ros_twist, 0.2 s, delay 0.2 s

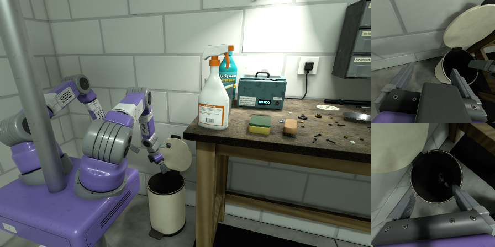R 553 -68 491, 34 -6 -94, -62 -77 -17, 94. L 585 138 565, 62 -27 -74, -39 -92 0, 93. Camera -404 -553 1160, 89 30 -35, 31 -95 -1

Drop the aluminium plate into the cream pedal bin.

right_twist: {linear: {x: -0.027, y: 0.005, z: 0.106}, angular: {x: 0.00, y: 0.00, z: 0.00}}
right_gripper: {position: 0.094}
left_twist: {linear: {x: 0.000, y: 0.000, z: 0.000}, angular: {x: 0.00, y: 0.00, z: 0.00}}
left_gripper: {position: 0.093}
